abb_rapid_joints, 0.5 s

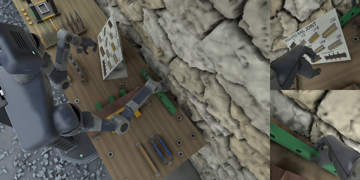R joints 17 47 -45 50 20 -52 19, 680 -182 69, -1 0 -100, 100 0 -1, 14, tips 15 32 124, 25 61 125, 6 61 125, -10 41 58, -21 40 52. L joints -40 13 62 133 3 -105 -23, 384 252 222, 0 0 -100, -100 0 0, 32, tips 15 -23 124, 23 -70 125, 7 -71 125, -10 -40 66, -21 -39 59. Torso joints 669. Base. Camera 170 -494 1286, 27 30 -91, 83 -55 7
T_ROB_R: MoveAbsJ [17.5,47.2,-45.1,49.7,20.1,-52.3,19.5], vmax, fine, tool0;
T_ROB_R: g_MoveTo 14.2;
T_ROB_R: Set_thumb [15.4,32.0,124.1];
T_ROB_R: Set_index [24.8,61.0,125.4];
T_ROB_R: Set_middle [6.2,61.5,125.5];
T_ROB_R: Set_ring [-9.6,40.8,57.7];
T_ROB_R: Set_little [-21.4,40.5,52.5];
T_ROB_L: MoveAbsJ [-40.4,13.2,62.1,132.8,3.3,-104.8,-22.9], vmax, fine, tool0;
T_ROB_L: g_MoveTo 32.1;
T_ROB_L: Set_thumb [15.2,-23.1,124.4];
T_ROB_L: Set_index [23.4,-69.7,124.9];
T_ROB_L: Set_middle [6.6,-70.7,125.5];
T_ROB_L: Set_ring [-9.7,-40.5,65.8];
T_ROB_L: Set_little [-20.9,-39.4,59.4];
Set_torso [669.3];
Set_base [0.0,0.0,0.0];

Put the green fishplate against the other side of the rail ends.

T_ROB_R: MoveAbsJ [19.3,49.3,-45.8,55.4,21.3,-58.3,20.0], vmax, fine, tool0;
T_ROB_R: g_MoveTo 0.0;
T_ROB_R: Set_thumb [18.4,60.2,112.1];
T_ROB_R: Set_index [21.6,45.5,119.5];
T_ROB_R: Set_middle [5.3,46.8,118.4];
T_ROB_R: Set_ring [-10.6,43.4,55.5];
T_ROB_R: Set_little [-21.4,41.3,50.8];
T_ROB_L: MoveAbsJ [-40.6,12.8,62.3,133.0,3.7,-104.7,-22.6], vmax, fine, tool0;
T_ROB_L: g_MoveTo 32.5;
T_ROB_L: Set_thumb [14.5,-22.4,124.4];
T_ROB_L: Set_index [23.4,-69.8,124.9];
T_ROB_L: Set_middle [7.3,-70.8,125.4];
T_ROB_L: Set_little [-21.5,-39.5,59.0];
Set_torso [670.2];
